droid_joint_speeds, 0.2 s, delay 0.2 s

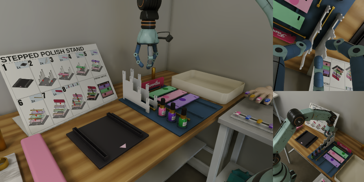R joints 6 28 79 1 63 -104, 544 -55 200, -1 0 -100, -12 99 1, 30, tips 0 -23 147, 20 11 147, -20 12 147. Torso joints 222. Base. Camera -47 385 393, 77 -50 -40, -54 -84 1

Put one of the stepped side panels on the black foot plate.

[0.01, 0.10, 0.07, 0.00, -0.17, -0.01, 0.79, 0.000, 0.000, 0.000, 0.000, 0.000, 0.000, 0.000, 0.000, 0.000, 0.000, 0.000, 0.000, 0.00]
